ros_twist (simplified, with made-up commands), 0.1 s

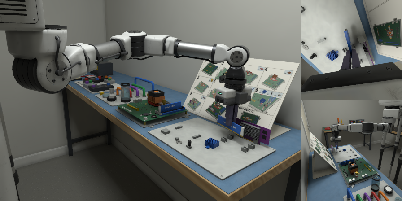R 779 -182 65, 1 -1 -100, 98 -22 1, 5. Base. Camera 147 -606 353, 55 79 -29, 82 -57 1

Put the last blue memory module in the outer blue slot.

twist: {linear: {x: -0.017, y: 0.141, z: 0.024}, angular: {x: 0.06, y: 0.05, z: -0.65}}
gripper: {position: 0.000}
cmd_vel: {linear: {x: 0.000, y: 0.000}, angular: {z: 0.00}}
